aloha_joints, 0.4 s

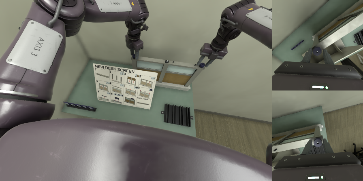R joints 100 25 -120 47 -77 24 120, 639 -305 290, 0 0 -100, -13 -99 0, 38. L joints 106 6 -131 55 -65 35 -80, 633 122 289, 0 0 -100, -66 -75 0, 38. Torso joints 940. Base. Camera 123 11 772, 47 9 -88, 19 -98 0
[1.845, 0.109, -2.290, 0.957, -1.129, 0.609, -1.402, 0.35, 1.748, 0.442, -2.093, 0.817, -1.347, 0.415, 2.086, 0.35, 0.940, 0.000, 0.000, 0.000]

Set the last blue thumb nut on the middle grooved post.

[1.890, 0.195, -2.196, 1.034, -1.214, 0.565, -1.187, 0.35, 1.899, 0.574, -2.123, 1.136, -1.348, 0.399, 1.989, 0.35, 0.939, 0.000, 0.000, 0.000]
